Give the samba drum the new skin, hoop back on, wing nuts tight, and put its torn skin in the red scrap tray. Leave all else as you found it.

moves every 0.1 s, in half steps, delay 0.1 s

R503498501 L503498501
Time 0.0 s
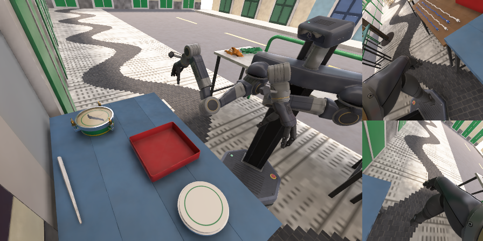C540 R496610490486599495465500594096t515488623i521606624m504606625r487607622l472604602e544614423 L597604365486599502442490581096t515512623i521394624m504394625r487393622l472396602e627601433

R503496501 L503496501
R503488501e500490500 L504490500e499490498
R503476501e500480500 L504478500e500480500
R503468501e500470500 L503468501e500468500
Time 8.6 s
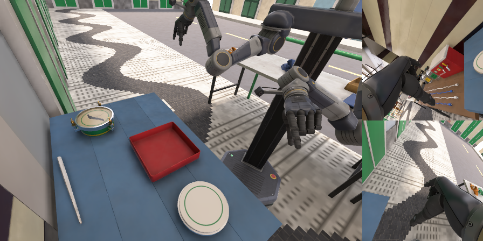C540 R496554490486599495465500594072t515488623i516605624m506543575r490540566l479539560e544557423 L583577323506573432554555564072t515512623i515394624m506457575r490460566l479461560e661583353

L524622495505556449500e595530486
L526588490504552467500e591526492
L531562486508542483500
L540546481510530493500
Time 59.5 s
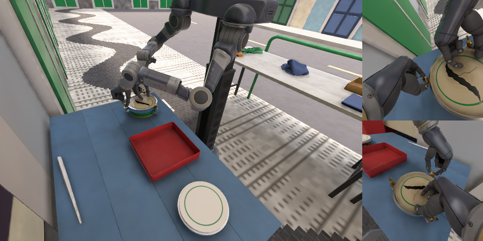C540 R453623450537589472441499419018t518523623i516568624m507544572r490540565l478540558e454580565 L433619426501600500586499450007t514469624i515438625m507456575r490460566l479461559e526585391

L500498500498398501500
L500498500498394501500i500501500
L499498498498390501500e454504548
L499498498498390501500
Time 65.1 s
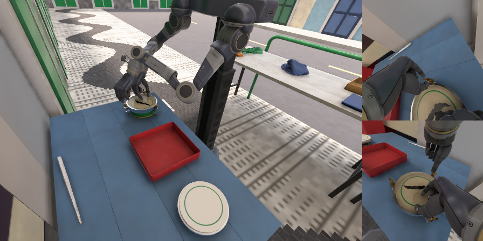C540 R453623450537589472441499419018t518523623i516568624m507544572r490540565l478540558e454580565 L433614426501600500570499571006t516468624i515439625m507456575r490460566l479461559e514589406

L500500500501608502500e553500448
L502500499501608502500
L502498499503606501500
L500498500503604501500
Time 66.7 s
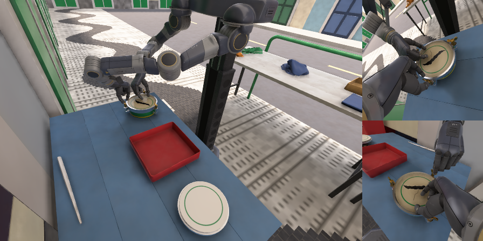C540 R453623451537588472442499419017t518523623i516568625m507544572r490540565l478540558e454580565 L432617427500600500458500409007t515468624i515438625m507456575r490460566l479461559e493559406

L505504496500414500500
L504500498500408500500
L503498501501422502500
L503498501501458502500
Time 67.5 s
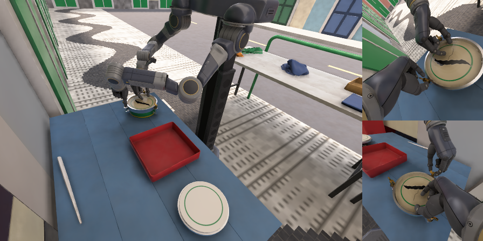C540 R453623450537589472441499419017t518523623i516568624m507544572r490540565l478540558e454580565 L433619426500600499533499406007t515469624i515437625m507456575r490460566l479461559e513576391

L502502499500496500500
L502508499500490500500
L500510500500486500500e513508494
L500510500501484502500e513508494
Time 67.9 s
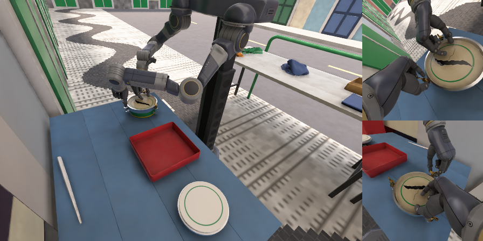C540 R453623450537589472441499419017t518523623i516568624m507544572r490540565l478540558e454580565 L433620426500600499537499407007t515469624i515437625m507456575r490460566l479461559e514577391

L502506499501488502500
L503502501500494500500
hold
hold
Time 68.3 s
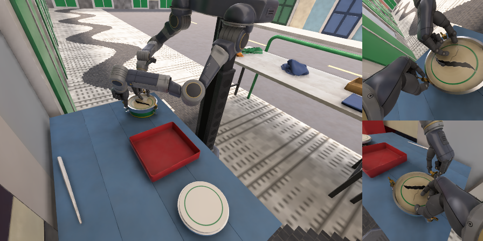C540 R453623450537589472441499419017t518523623i516568624m507544572r490540565l478540558e454580565 L433621427500600500544500410007t515469624i515437625m507456575r490460566l479461559e516578390

hold
L502500499500496500500t500499500i500501500
L502500499500492500500t500496500i500504500
L504500498500492500500
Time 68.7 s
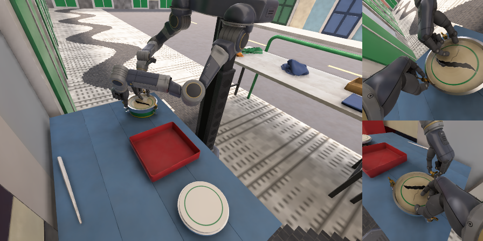C540 R453623450537589472441499419018t518523623i516568624m507544572r490540565l478540558e454580565 L433621427500600500546500411006t515468624i515438625m507456575r490460566l479461559e517578390

L504500498500492500500t500496500i501504500
L502500499t500499499
Lt501492497i502509497m500500498r500500499l500500499
Lt502486495i502514494m500500497r500500497l501500497
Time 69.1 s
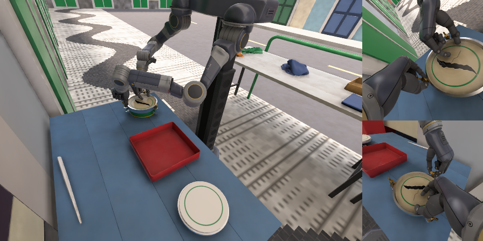C540 R453623450537589472441499419018t518523623i516568624m507544572r490540565l478540558e454580565 L433621427500600500550500413003t515466624i516440626m507456575r490460566l479461559e518579390

Lt502484495i502516494m500500497
L502498499500498500500t501492498i501507498m500500497r500500497
L501494497500494500500t500495499i500504499m500500497r500500497l501500498
L499488498500490500500i501505498m500500497l500500498
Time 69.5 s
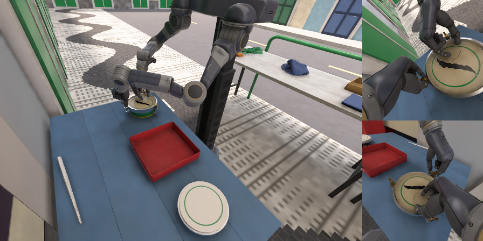C540 R453623450537589472441499419018t518523623i516568624m507544572r490540565l478540558e454580565 L433621427500600500551500414000t515464624i516442625m507456571r491460562l479461556e518579390

L500478500500486500500m500500497r500500497l500500498
R502514504t497497501l501499501 L504468498500486500500t501494498i501506498m500500497r499500497l500500498
R502504504t497496501i499506501m500500501 L509460496
R501490502t497495501i499507501r500500501 L517454494m500500497r500499498l500499498
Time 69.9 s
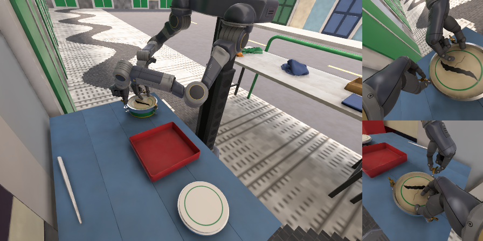C540 R453623451537589472442499419017t518524624i516568625m507544573r490540565l479539558e454580565 L433616426500600499559499419000t515464624i516442625m507456567r490460559l479461554e519579389

R501470502t497493501i499508501m500500502l500500501 L536460487500502500500
R504454503501498502500t499505500i500496500 L558470482500504500500
R503462512507492514500i500492500 L581484475500506500500t500493498i501507498m500499498r499499499l500499499e562516477
R504478522515484526500t500508499i500493499m500500499r500500499l500500499 L596496468500508500500t500492498i501509498e577524481
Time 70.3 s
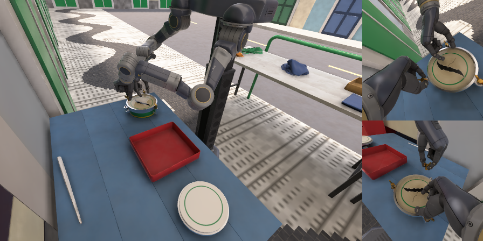C540 R453617451536590474443500418022t515521625i515572626m507543574r490540566l479539559e453578565 L442608423500600499557499418000t516464624i516442625m507456565r491459557l479460552e524579386

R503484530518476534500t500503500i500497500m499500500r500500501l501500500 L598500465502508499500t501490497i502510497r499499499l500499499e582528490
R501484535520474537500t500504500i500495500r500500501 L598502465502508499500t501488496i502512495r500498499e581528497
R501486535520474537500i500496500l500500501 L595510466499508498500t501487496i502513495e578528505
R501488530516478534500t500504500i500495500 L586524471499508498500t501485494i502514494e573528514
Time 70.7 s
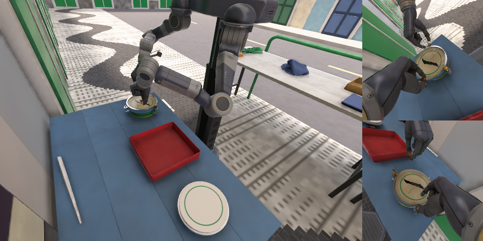C540 R452613459514599492458498409013t515527624i515566626m506543574r490540567l479539559e446570565 L463608415499600500553500415000t516464624i516443625m507455563r490457556l478459551e542585383

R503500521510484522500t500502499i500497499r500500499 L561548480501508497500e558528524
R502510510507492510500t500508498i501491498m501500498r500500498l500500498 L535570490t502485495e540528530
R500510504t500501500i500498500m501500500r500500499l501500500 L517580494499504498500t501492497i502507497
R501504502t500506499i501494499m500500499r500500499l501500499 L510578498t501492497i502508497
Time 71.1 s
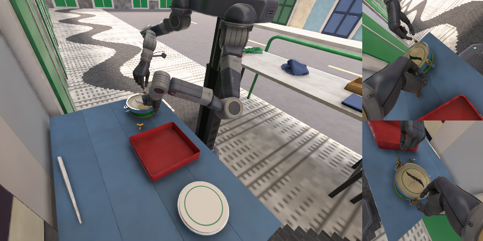C540 R451614463500600500467500406003t515533623i516559624m506543573r490540565l478539559e443565565 L475620411500600500549500413000t516458622i517448623m507455563r490457556l478459551e556592388

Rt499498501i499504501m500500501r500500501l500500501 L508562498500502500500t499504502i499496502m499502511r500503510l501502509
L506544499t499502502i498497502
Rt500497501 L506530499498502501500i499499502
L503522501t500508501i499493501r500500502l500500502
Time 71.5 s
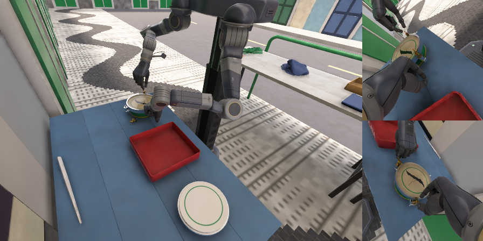C540 R451614463500600500467500406005t515532624i515561625m507543574r490540566l478539560e443565565 L476632411500600500548500412000t515461624i516445625m506457573r490460565l479461559e559596394

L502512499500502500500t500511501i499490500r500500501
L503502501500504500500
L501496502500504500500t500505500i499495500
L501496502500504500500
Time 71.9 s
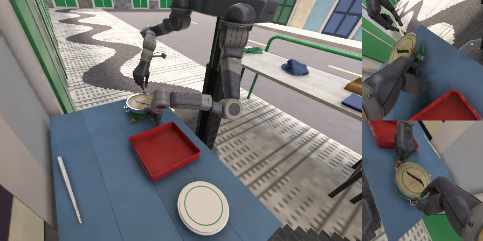C540 R451614463500600500467500406006t515531624i515562625m507543574r490540566l478539560e443565565 L476635411500600500546500411009t515471625i515436625m506457574r490460566l479461560e559597395

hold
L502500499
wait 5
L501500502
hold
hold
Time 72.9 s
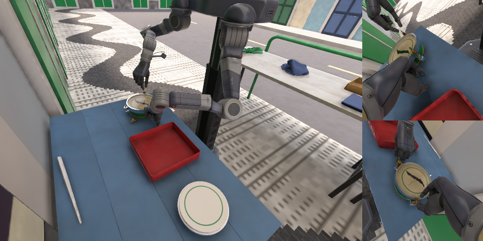C540 R451614463500600500467500406006t515531624i515562625m507543574r490540566l478539560e443565565 L476635411500600500544500410010t515471624i515436625m506457574r490460566l479461560e559596394

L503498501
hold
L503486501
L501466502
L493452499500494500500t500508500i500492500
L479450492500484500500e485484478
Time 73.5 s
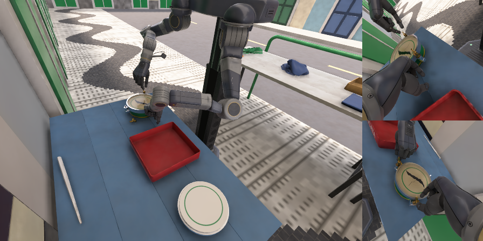C540 R451614463500600500467500406006t515531624i515562625m507543574r490540566l478539560e443565565 L476631411500600500544500410010t515471624i515436625m506457574r490460566l479461560e558596393

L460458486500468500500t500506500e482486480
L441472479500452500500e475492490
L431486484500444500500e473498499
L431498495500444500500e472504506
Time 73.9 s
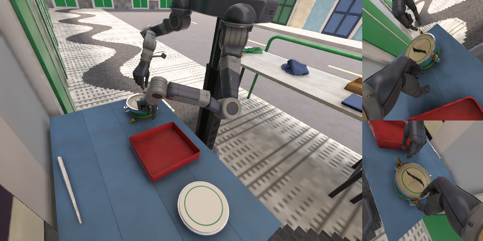C540 R451614463500600500467500406006t515531624i515562625m507543574r490540566l478539560e443565565 L467622408500600500564499423021t515478624i515428626m506457574r490460566l479461560e554593389

L435508508499446503500e474510515
L441516521499448503500e474514521
L448520526499454503500e475512523
L456520525498460501500
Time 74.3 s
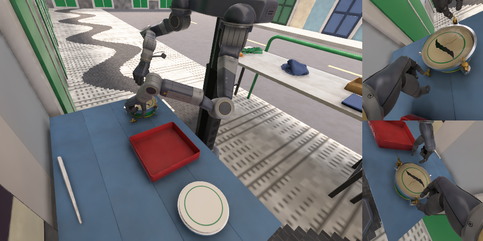C540 R451614463500600500467500406006t515531624i515562625m507543574r490540566l478539560e443565565 L452624409501600500589500455022t515479624i515428626m506457574r490460566l479461560e548594392

L471514518498472501500
L488506508
hold
hold
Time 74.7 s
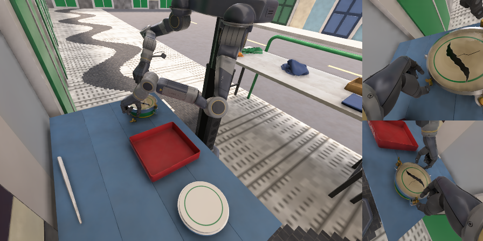C540 R451614463500600500467500406006t515531624i515562625m507543574r490540566l478539560e443565565 L445627412500600500597499475022t515479624i515428626m506457574r490460566l479461560e544596395

hold
L503516501
L503532501500502500500
L504532500
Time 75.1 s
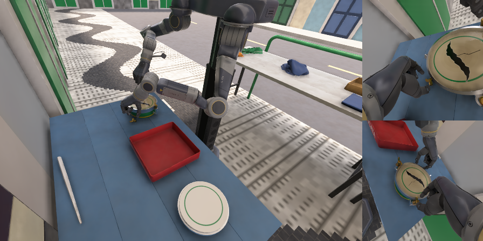C540 R451614463500600500467500406006t515531624i515562625m507543574r490540566l478539560e443565565 L445628412500600499597500474022t515479624i515428626m506457574r490460566l479461560e544596395

L504526498500502500500
L502522499
L503520501
L503512501
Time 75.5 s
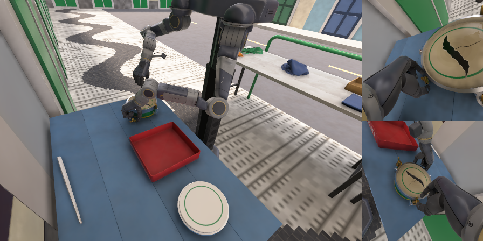C540 R451614463500600500467500406006t515531624i515562625m507543574r490540566l478539560e443565565 L446634412500600499596499473022t515479624i515428626m506457574r490460566l479461560e546598397

hold
hold
Lt500495500i500504500
Lt500494500i500505500
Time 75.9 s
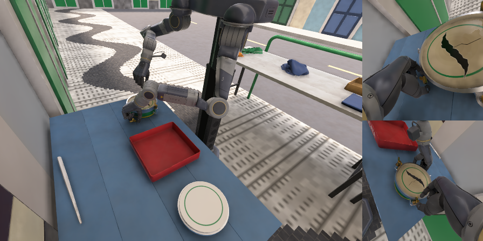C540 R451614463500600500467500406006t515531624i515562625m507543574r490540566l478539560e443565565 L446636412500600500596500473022t515479624i515428625m506457574r490460566l479461560e546598398

hold
Lt500495500i500506500
Lt500496500i500506500
Lt500496500i500507500
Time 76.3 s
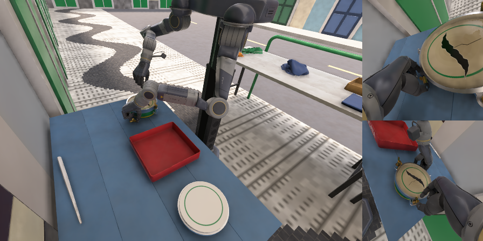C540 R451614463500600500467500406006t515531624i515562625m507543574r490540566l478539560e443565565 L445636412500600500596500473013t515472624i515431626m506457574r490460566l479461560e546598398

Lt500496500i500508499
Lt500496500i501508499
Lt500498499i501505498
Lt501491497i502511497m500500498r500500498l500500498
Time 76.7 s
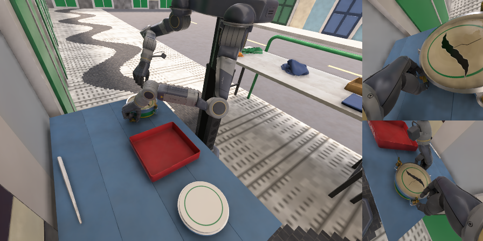C540 R451614463500600500467500406006t515531624i515562625m507543574r490540566l478539560e443565565 L445636412500600500596500473008t515469625i515436626m506457574r490460566l479461560e546598398

Lt501485495i502516495m500500497r500500497
Lt502482494i503517494m500500497l501500497
Li503517494m500500497r500500497
Lm500500497r500500497l501499498
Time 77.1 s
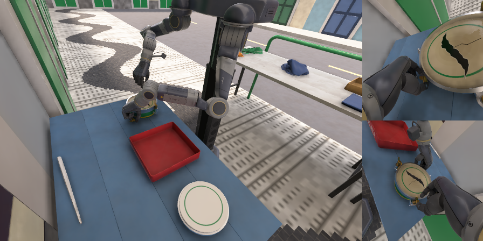C540 R451614463500600500467500406006t515531624i515562625m507543574r490540566l478539560e443565565 L446636412500600500596500473006t515468624i516438625m506457571r490460563l479461557e546598398

Lt502484495m500500497r500500497l500500498
Lm500500497r500500497l500500498
hold
Lm500500497r500499497l500499498
hold
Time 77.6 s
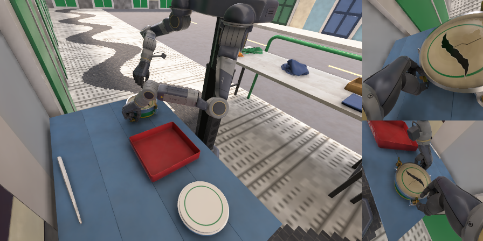C540 R451614463500600500467500406006t515531624i515562625m507543574r490540566l478539560e443565565 L446636412500600500596500473006t515468624i516438625m506456567r490460559l479460554e546598398

L502498499m500500497r500499498l500499498
L500490491
L499480483500504500500
L497482479500520500500m500499499r499499499l500499499
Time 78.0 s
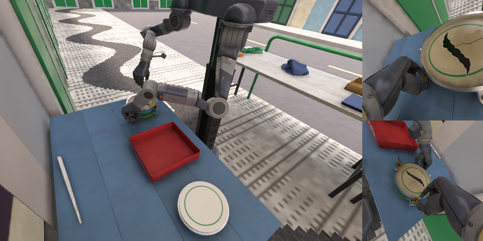C540 R451614463500600500467500406006t515531624i515562625m507543574r490540566l478539560e443565565 L445635411500600499596499473006t515468624i516438625m506456564r490459557l478459552e546598398

L496492478500538500500
L496498473500550500500
L494498469500556500500r500498499
L494498468501558502500
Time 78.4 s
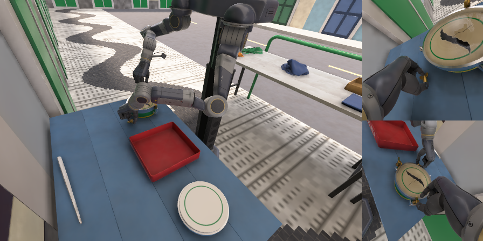C540 R451614463500600500467500406006t515531624i515562625m507543574r490540566l478539560e443565565 L444633405501600499584499445007t515468624i516438625m506456563r490458556l478458551e541592391

L494498468501560502500
L494498468500560500500
L494498469500558500500
L494498469500558500500
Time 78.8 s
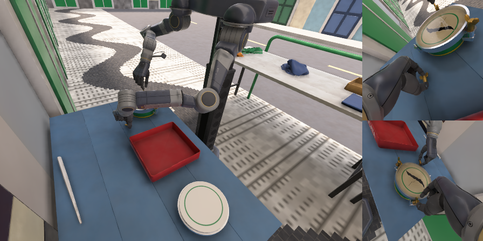C540 R451614463500600500467500406006t515531624i515562625m507543574r490540566l478539560e443565565 L442633398500600499552499414007t515468624i516438625m506455563r490457556l478458551e530583386

L495498471500554500500
L498500477501544502500
L499506485501532502500
L503512492498516501500t503484495i501516495
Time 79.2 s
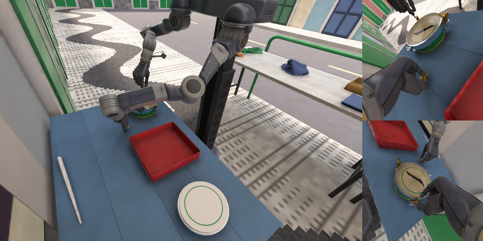C540 R451614463500600500467500406006t515531624i515562625m507543574r490540566l478539560e443565565 L441633392500600500517500402007t515468624i516438625m506455563r490457556l478458551e515572387

L503516496t503488496i501512496
Lt501496499i501504499
L503502501500500500500t499501500i501499500
Lt499502500i501498500
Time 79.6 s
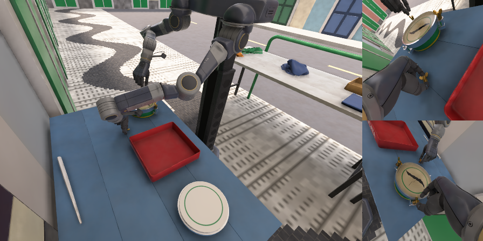C540 R451614463500600500467500406006t515531624i515562625m507543574r490540566l478539560e443565565 L441636392499600500513500401008t516469624i516437625m506456563r490457556l478458551e511570389

Lt499503500i500497500
Lt499504500i500496500
Lt499505500i499494500m500501505r500502504l501502502
Lt500504500i499493500m500500506r500501503l500501503
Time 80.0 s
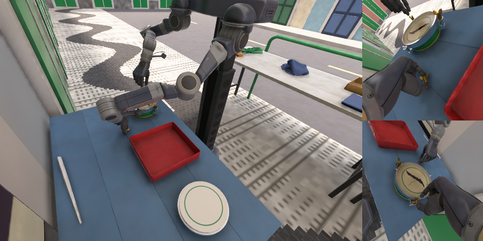C540 R451614463500600500467500406006t515531624i515562625m507543574r490540566l478539560e443565565 L441636392500600500513500401013t515473624i516434625m506456563r490457556l478458551e511570389

Li499494500m500500506r500502507l501502506
Li499496500m500500506r500501504
L504496500m500501505r500500504l500500503
L504480500i499500500m500500504r500501504l500500503
